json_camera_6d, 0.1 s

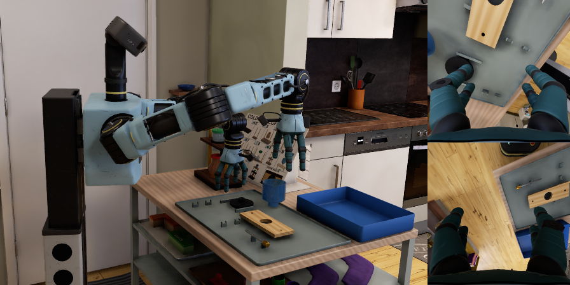R 207 48 1409, -3 97 23, -17 -23 96, 112, tips 19 -66 131, 19 66 131, -19 66 131, -19 -66 131. L 61 146 1796, -4 97 24, -61 17 -77, 87, tips 19 52 131, 19 -51 131, -19 -52 131, -19 52 131. Base. Camera 1509, 3 -97 -23
{"right": {"position": [0.207, 0.048, 1.409], "rotation": [-0.986, 0.014, -0.169, -0.167, -0.231, 0.958], "gripper": 0.112, "thumb": [0.019, -0.066, 0.131], "index": [0.019, 0.066, 0.131], "middle": [-0.019, 0.066, 0.131], "ring": [-0.019, -0.066, 0.131]}, "left": {"position": [0.061, 0.146, 1.796], "rotation": [0.791, 0.175, -0.586, -0.610, 0.168, -0.774], "gripper": 0.087, "thumb": [0.019, 0.052, 0.131], "index": [0.019, -0.051, 0.131], "middle": [-0.019, -0.052, 0.131], "ring": [-0.019, 0.052, 0.131]}, "base": [0.000, 0.000, 0.000]}

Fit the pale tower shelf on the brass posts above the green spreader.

{"right": {"position": [0.207, 0.049, 1.409], "rotation": [-0.986, 0.013, -0.169, -0.167, -0.232, 0.958], "gripper": 0.112, "thumb": [0.019, -0.066, 0.131], "index": [0.019, 0.066, 0.131], "middle": [-0.019, 0.066, 0.131], "ring": [-0.019, -0.066, 0.131]}, "left": {"position": [0.118, 0.174, 1.758], "rotation": [0.654, 0.195, -0.731, -0.756, 0.135, -0.641], "gripper": 0.087, "thumb": [0.019, 0.052, 0.131], "index": [0.019, -0.053, 0.131], "middle": [-0.019, -0.052, 0.131], "ring": [-0.019, 0.052, 0.131]}, "base": [0.000, 0.000, 0.000]}
